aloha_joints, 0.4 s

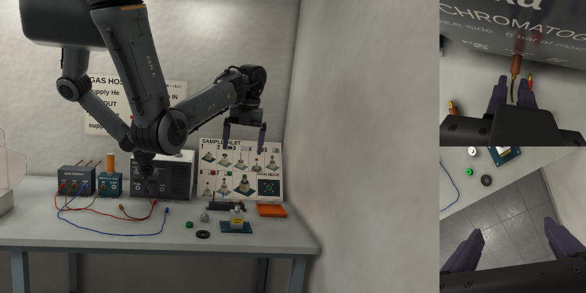R joints 16 -5 -30 98 19 -113 139, 461 -26 1170, 2 9 -100, 81 -59 -4, 94. L joints -12 40 -28 77 -6 -51 109, 297 472 855, 17 37 -91, 91 -41 0, 20. Torso joints 727. Base. Camera -17 -841 1373, 43 88 -21, 90 -43 8
[-0.208, 0.696, -0.496, 1.336, -0.104, -0.884, 1.909, 0.21, 0.279, -0.093, -0.526, 1.719, 0.334, -1.969, 2.431, 1.00, 0.727, 0.000, 0.000, 0.000]

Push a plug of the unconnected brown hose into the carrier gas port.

[-0.203, 0.695, -0.491, 1.328, -0.111, -0.880, 1.908, 0.11, 0.279, -0.093, -0.526, 1.718, 0.334, -1.969, 2.431, 1.00, 0.727, 0.000, 0.000, 0.000]
